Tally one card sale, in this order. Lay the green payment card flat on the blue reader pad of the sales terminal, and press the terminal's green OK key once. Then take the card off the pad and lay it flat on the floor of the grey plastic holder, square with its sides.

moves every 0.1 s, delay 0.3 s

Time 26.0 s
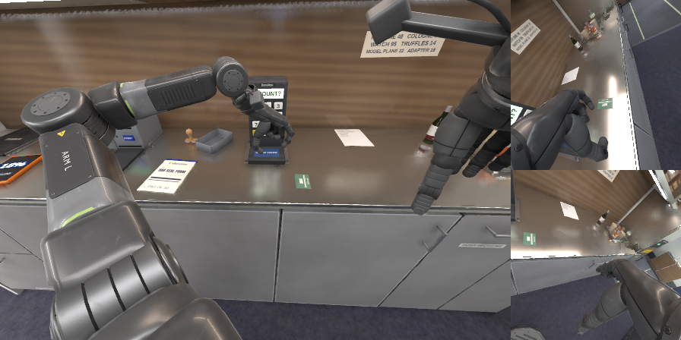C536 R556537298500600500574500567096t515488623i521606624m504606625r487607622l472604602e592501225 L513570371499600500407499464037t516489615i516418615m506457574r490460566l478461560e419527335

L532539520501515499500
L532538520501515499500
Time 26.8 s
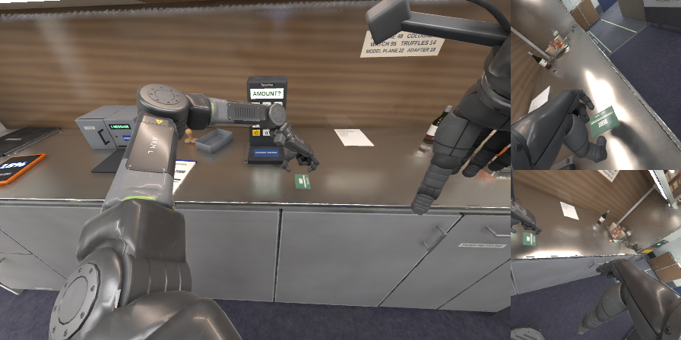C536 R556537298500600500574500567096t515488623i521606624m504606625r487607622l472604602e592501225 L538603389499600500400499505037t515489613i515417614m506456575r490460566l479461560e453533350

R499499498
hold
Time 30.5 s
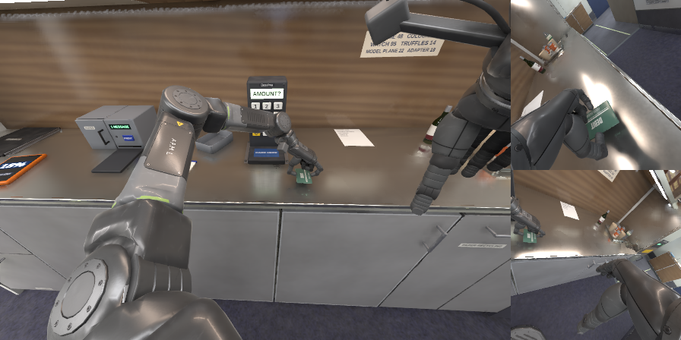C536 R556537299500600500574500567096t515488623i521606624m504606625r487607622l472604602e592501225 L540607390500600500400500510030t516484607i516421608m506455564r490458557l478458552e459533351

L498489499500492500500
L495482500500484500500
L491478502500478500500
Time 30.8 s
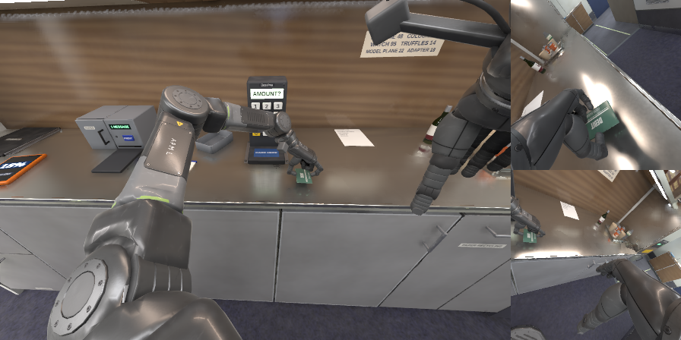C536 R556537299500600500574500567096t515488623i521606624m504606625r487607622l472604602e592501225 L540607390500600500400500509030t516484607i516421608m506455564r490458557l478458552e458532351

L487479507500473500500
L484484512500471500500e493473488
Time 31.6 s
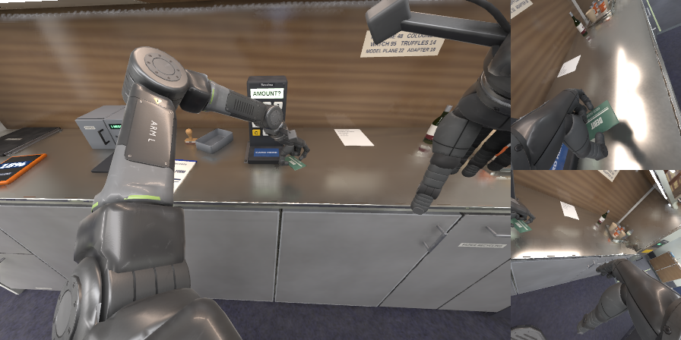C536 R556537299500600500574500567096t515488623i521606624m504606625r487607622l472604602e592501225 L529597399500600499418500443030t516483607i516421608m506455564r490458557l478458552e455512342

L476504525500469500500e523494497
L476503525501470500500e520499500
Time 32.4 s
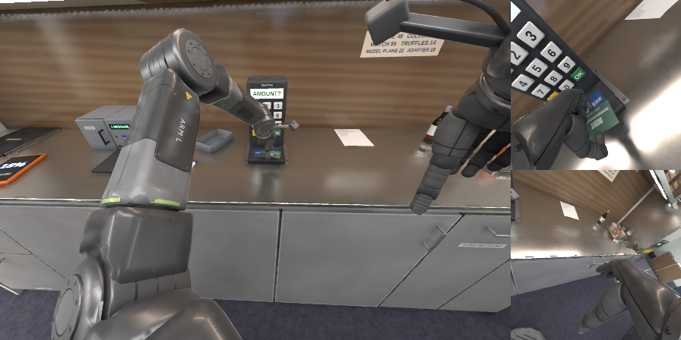C536 R556537299500600500574500567096t515488623i521606624m504606625r487607622l472604602e592501225 L509601420500600500488500401030t516483607i516421608m506455564r490458557l478458552e468511342

hold
L500498499500500500500
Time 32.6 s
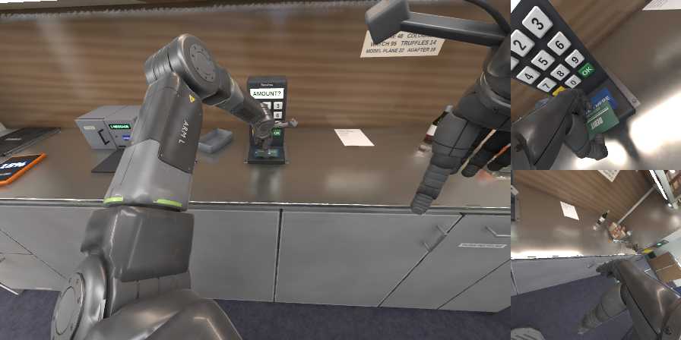C536 R556537299500600500574500567096t515488623i521606624m504606625r487607622l472604602e592501225 L508602422500600500495500400030t516483607i516421608m506455564r490458557l478458552e468511342

hold
hold
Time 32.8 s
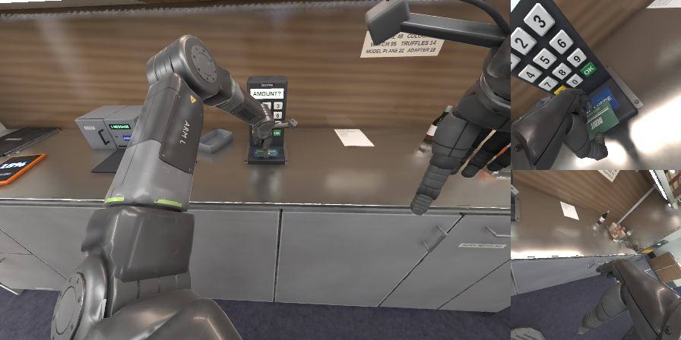C536 R556537299500600500574500567096t515488623i521606624m504606625r487607622l472604602e592501225 L508602422500600500495500400030t516483607i516421608m506455564r490458557l478458552e468511342

L500502503
L501505508e496515508
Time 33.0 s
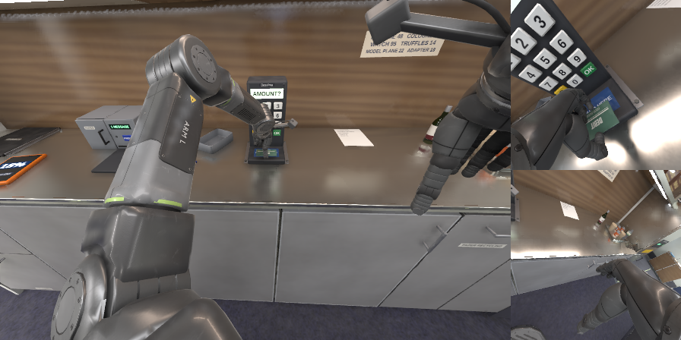C536 R556537299500600500574500567096t515488623i521606624m504606625r487607622l472604602e592501225 L508602422500600500495500400030t516483607i516421608m506455564r490458557l478458552e468511342

L501508513t499497500i501506498e494522512
L500509516500501500500e495524512
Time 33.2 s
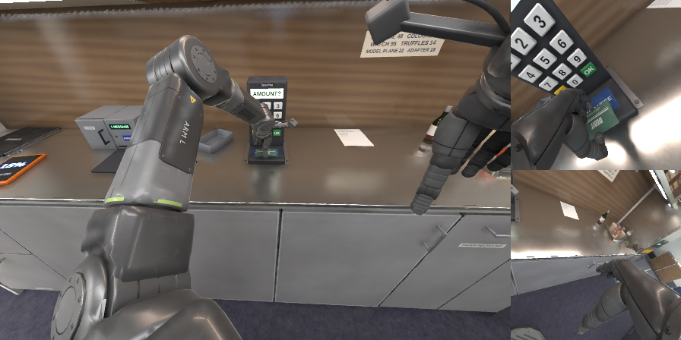C536 R556537299500600500574500567096t515488623i521606624m504606625r487607622l472604602e592501225 L508602423500600500495500400030t516483607i516421608m506455564r490458557l478458552e468512343

L499508513e496521510
L499507507e497516507
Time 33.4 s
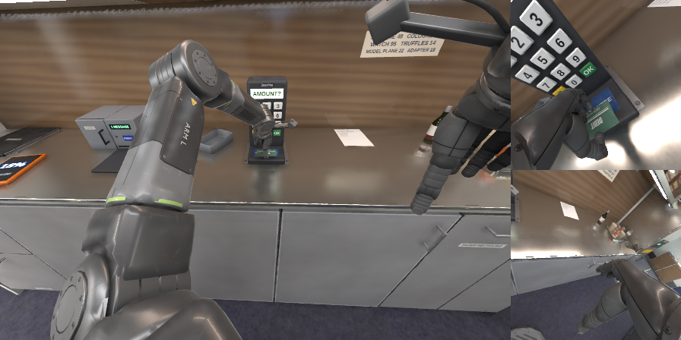C536 R556537299500600500574500567096t515488623i521606624m504606625r487607622l472604602e592501225 L508603425500600500495500400030t516484607i516421608m506455564r490458557l478458552e467517345

L500505503e500510504
L501504502e502508503
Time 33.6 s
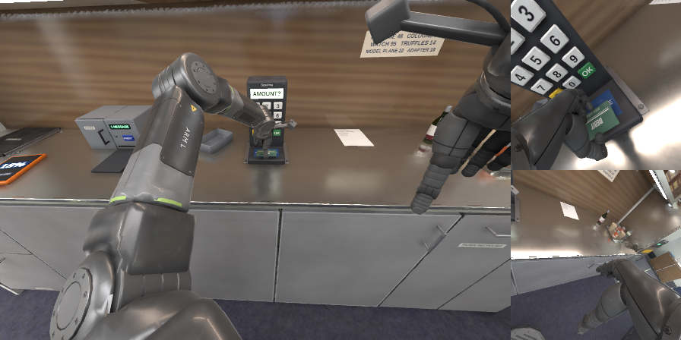C536 R556537299500600500574500567096t515488623i521606624m504606625r487607622l472604602e592501225 L508606429500600500494500400031t515484608i516422608m506455564r490458557l478458552e466521347

hold
L500501499
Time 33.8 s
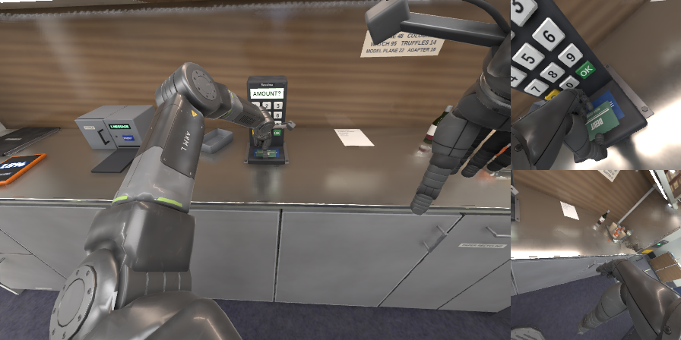C536 R556537298500600500574500567096t515488623i521606624m504606625r487607622l472604602e592501225 L508608430500600500494500400031t515484608i516422607m506455564r490458557l478458552e466523348

hold
hold
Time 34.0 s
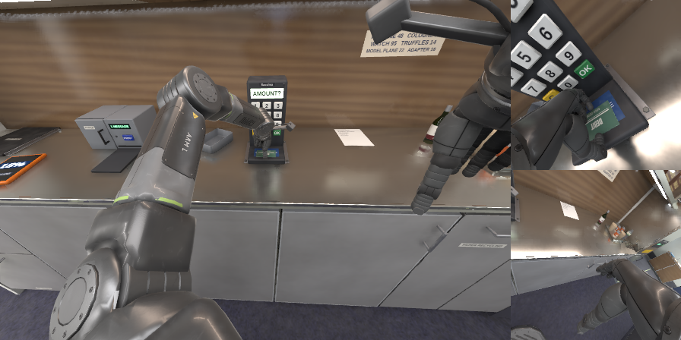C536 R556537298500600500574500567096t515488623i521606624m504606625r487607622l472604602e592501225 L508608431500600500494500400031t514484608i516422608m506455564r490458557l478458552e466524348

L499499499t501497499i500503499
L500498499t500499500i500501500
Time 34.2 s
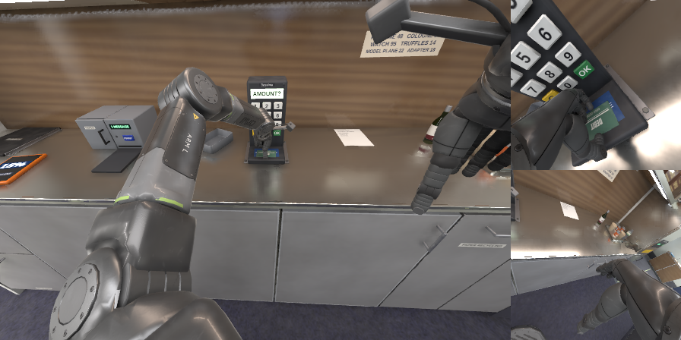C536 R556537299500600500574500567096t515488623i521606624m504606625r487607622l472604602e592501225 L508608431500600500494500400031t514484608i516422608m506455564r490458557l478458552e466524349

L500495498t499501501i500500501
L500492496t499502502i500499502
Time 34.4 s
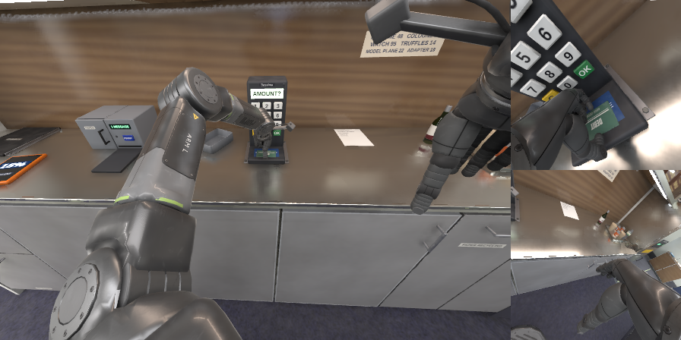C536 R556537299500600500574500567096t515488623i521606624m504606625r487607622l472604602e592501225 L508608431500600500494500400031t515484608i516422607m506455564r490458557l478458552e466524349

L500488493t499503503i499498503
L500487491t500506509i499492511m500501504r500501504l500500502
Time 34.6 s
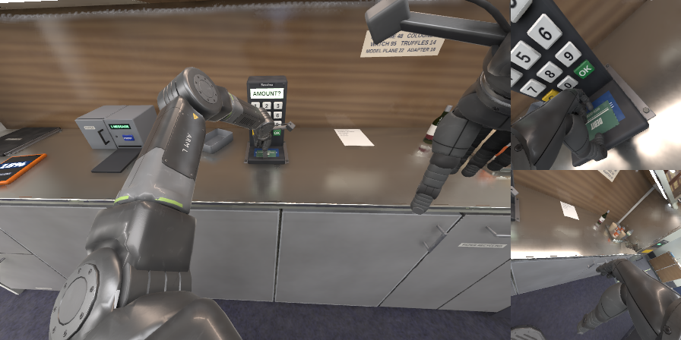C536 R556537299500600500574500567096t515488623i521606624m504606625r487607622l472604602e592501225 L508608431500600500494500400031t515484608i516422608m506455564r490458557l478458552e466524348

L502487490503500500500t501509514i499488516m500500506l501502505
L504488490507499500500t500515512i500488512m500500506l500501504e500485493
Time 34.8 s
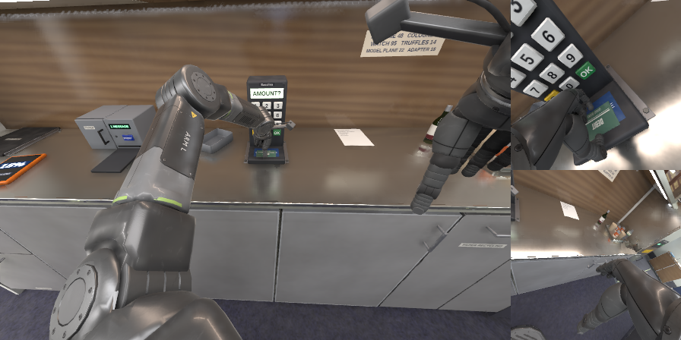C536 R556537298500600500574500567096t515488623i521606624m504606625r487607622l472604602e592501225 L508606430500600500494500400033t514486610i516420610m506455564r490458557l478458552e465522347

L510484489513499500500t501513507i500490505m500500505r500500502l500500503e502481491
L515480490517500499500t501507502m500501504r500500502l500500502e503482491
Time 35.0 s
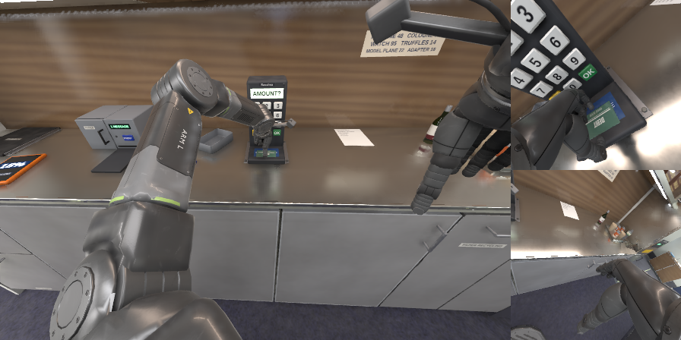C536 R556537298500600500574500567096t515488623i521606624m504606625r487607622l472604602e592501225 L508604428500600502494502400043t514492618i515412621m506456568r490459560l478459554e465519346

L521481497519500499500t501503500e502495497
L523486505519500499500r500500502l500500501e501510505
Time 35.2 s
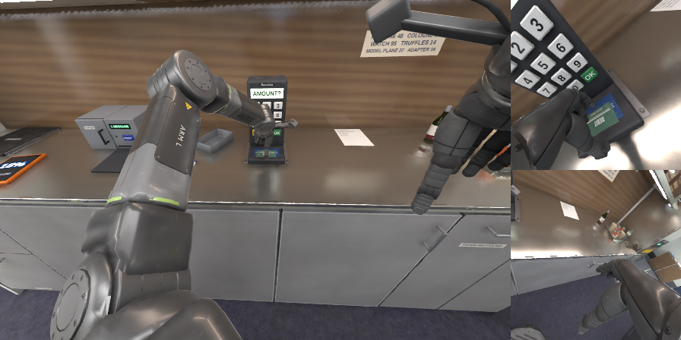C536 R556537298500600500574500567096t515488623i521606624m504606625r487607622l472604602e592501225 L510601427500599510495510401057t514502624i515405625m506456571r490459561l478460556e465515344

L518490509514500499500m500500501r500500502l500500501e500514507
L510493510508500499500e499512506
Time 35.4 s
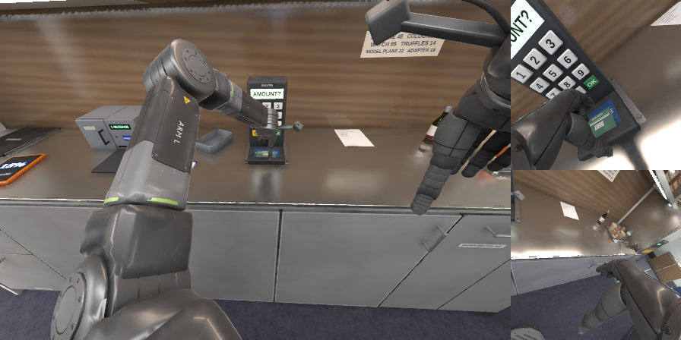C536 R556537299500600500574500567096t515488623i521606624m504606625r487607622l472604602e592501225 L514597426501597524495524403059t515504625i515402626m506457573r490459563l478460558e466513344

L504496510e500510505
L501497509r500501501l501501501e501508504
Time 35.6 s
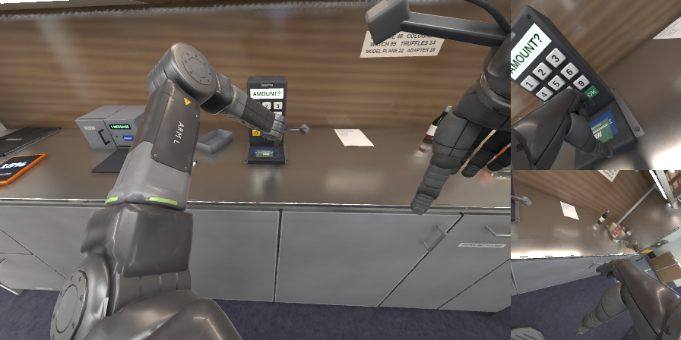C536 R556537299500600500574500567096t515488623i521606624m504606625r487607622l472604602e592501225 L518595429501594534495534406060t515505625i515402626m506457574r490459564l478460558e466516345

L501498508501500499500e499509504
L500499507r500501501e499509504
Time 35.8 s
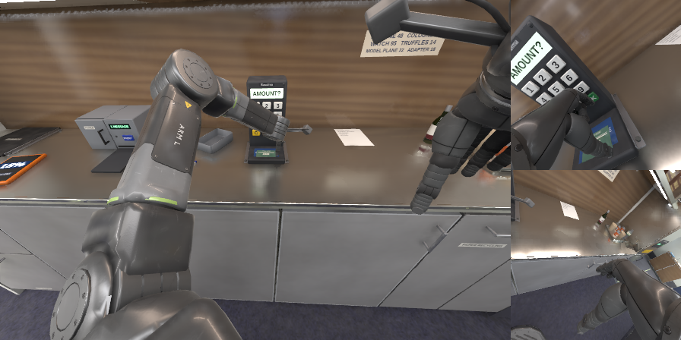C536 R556537299500600500574500567096t515488623i521606624m504606625r487607622l472604602e592501225 L519594431501593537495537407060t515505624i515402626m506457574r490459565l478460558e466518346

L500499505e498507503
Li501494498e500503501
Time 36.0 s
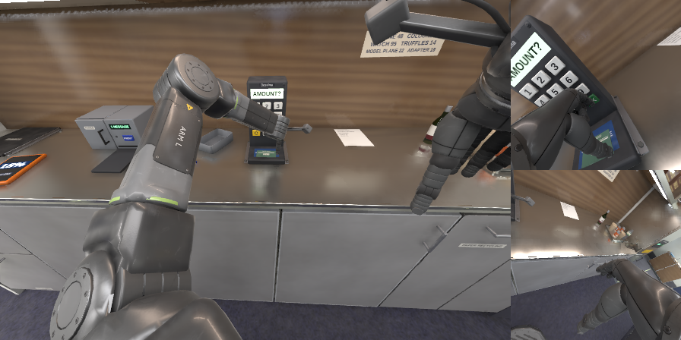C536 R556537299500600500574500567096t515488623i521606624m504606625r487607622l472604602e592501225 L520594433502593537495537407059t515505624i515404626m506457574r490459565l479461559e466520347

Li501491498
Li500489498
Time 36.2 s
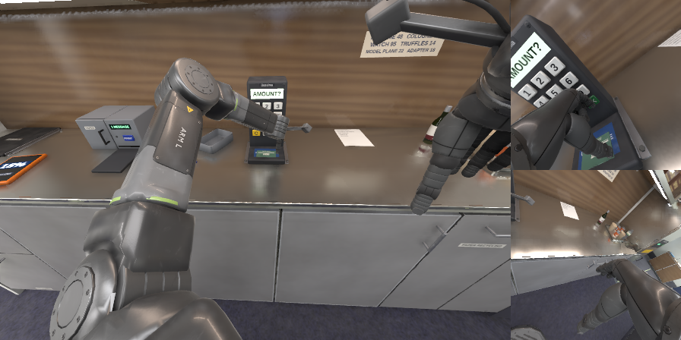C536 R556537299500600500574500567096t515488623i521606624m504606625r487607622l472604602e592501226 L520594435502593538495538408057t515505624i515408627m506457574r490460566l479461559e465521348

L500500499i500488498
L499500493499500501500i500486497
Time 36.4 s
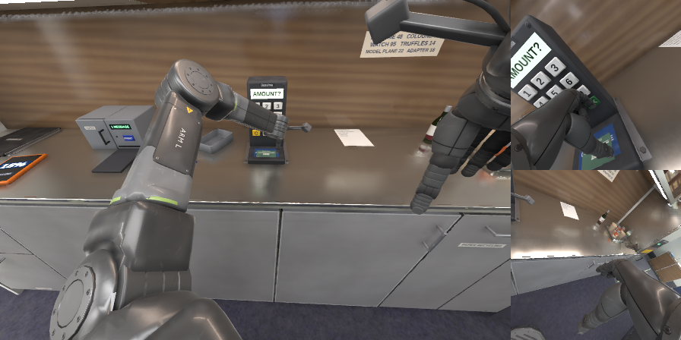C536 R556537299500600500574500567096t515488623i521606624m504606625r487607622l472604602e592501226 L520593435502593538495538408057t515505624i515409626m506457574r490460566l479461559e466521347

L497499487497499501500i500486496
L490497481496498500500i500489496
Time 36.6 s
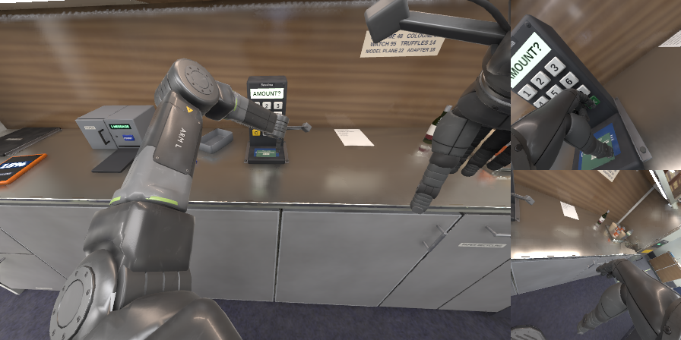C536 R556537299500600500574500567096t515488623i521606624m504606625r487607622l472604602e592501226 L520594435502593538495538408057t515505624i515408627m506457574r490460566l479461559e465521348

L479497478495497500500
L464497486494497500500i500501500
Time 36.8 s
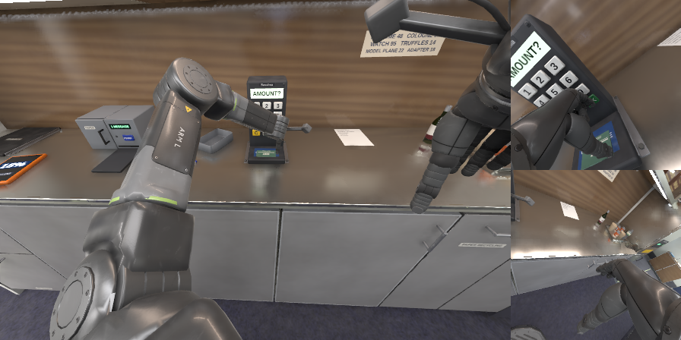C536 R556537299500600500574500567096t515488623i521606624m504606625r487607622l472604602e592501225 L519594432502593536496536407061t515505624i515400625m506457574r490460566l479461559e464520347

L454497498494497500500i500506502
L448497506494497500500i500507503
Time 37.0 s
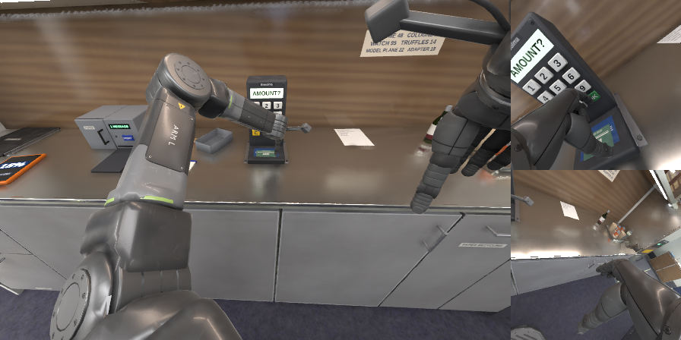C536 R556537299500600500574500567096t515488623i521606624m504606625r487607622l472604602e592501225 L515594427501594533498533406064t515505624i515394623m506457574r490460566l479461559e459518345

L448497508494497500500
L449497507494497500500
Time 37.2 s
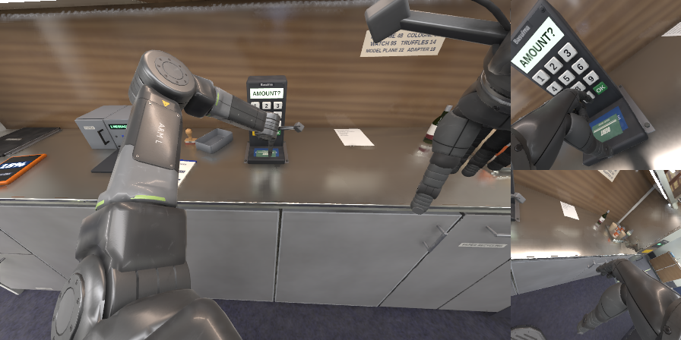C536 R556537298500600500574500567096t515488623i521606624m504606625r487607622l472604602e592501225 L506593427500596529500529404063t515505624i515397624m506457574r490460566l479461559e451517345

L449497507495497500500e469505492
L449497507495497500500
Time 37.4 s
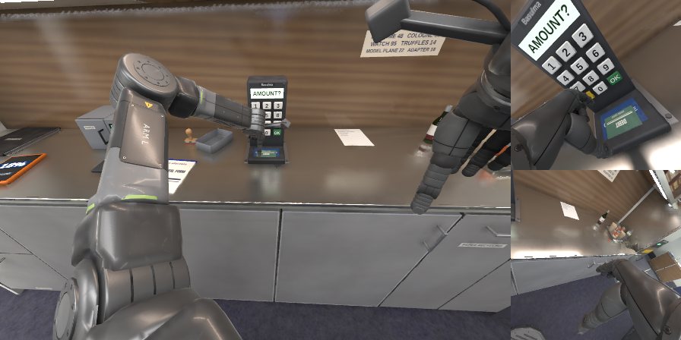C536 R556537299500600500574500567096t515488623i521606624m504606625r487607622l472604602e592501225 L495593429500597525502525403061t515505624i515400625m506457574r490460566l479461559e443518343

L449496507495497500500
L448497507495497500500
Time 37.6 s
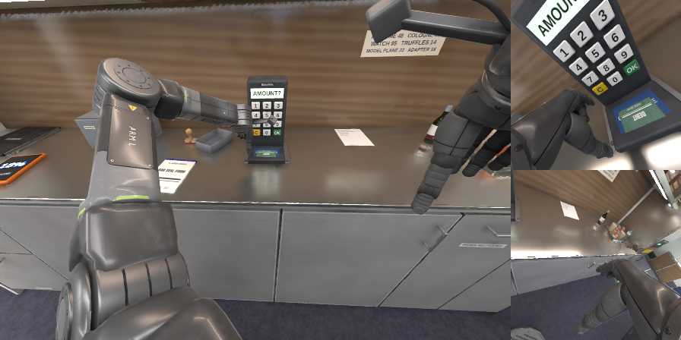C536 R556537298500600500574500567096t515488623i521606624m504606625r487607622l472604602e592501225 L484593430500598521504521402061t515505624i515401626m506457574r490460566l479461559e436520341

L449497507495497500500
L450497507495497501500
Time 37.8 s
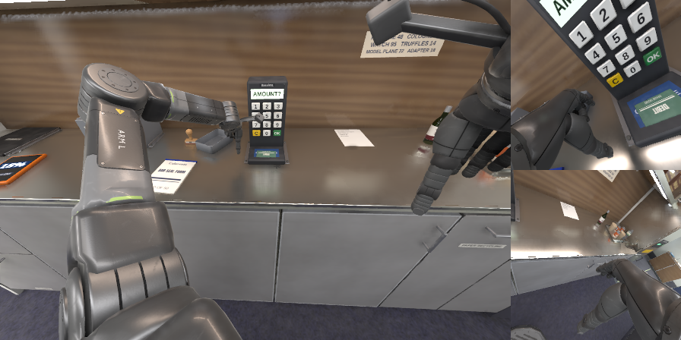C536 R556537299500600500574500567096t515488623i521606624m504606625r487607622l472604602e592502225 L473593432500599517506517402061t515505624i515401626m506457574r490460566l479461559e430522339

L454497506495497501500
L466497505496498500500
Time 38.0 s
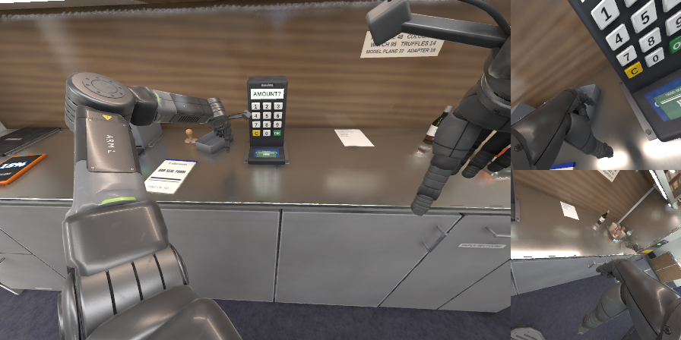C536 R556537299500600500574500567096t515488623i521606624m504606625r487607622l472604602e593502225 L462593434500599513508513401061t515505624i515401626m506457574r490460566l479461559e425525338

L478498502
L490498500499500501500
